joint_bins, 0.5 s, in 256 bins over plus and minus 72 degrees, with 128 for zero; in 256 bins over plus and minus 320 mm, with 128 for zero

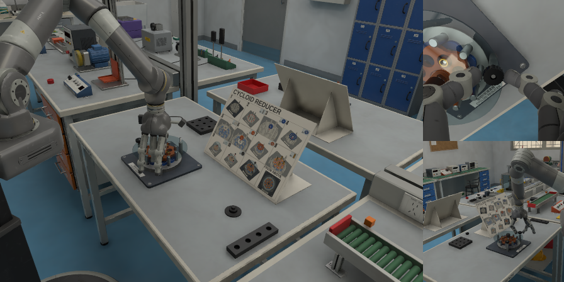R joints -22 54 -59 125 56 55 62, 432 -206 98, 0 0 -100, -95 -30 0, 31, tips 0 -29 176, 30 101 173, 0 25 178, -30 97 175. Torso joints 833. Base. Camera -372 -853 722, 77 41 -48, 48 -88 2

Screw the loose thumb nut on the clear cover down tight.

145 111 150 128 113 105 37 58 128 128 128 128 134 124 128 129 128 128 135 123 128 128 128 128
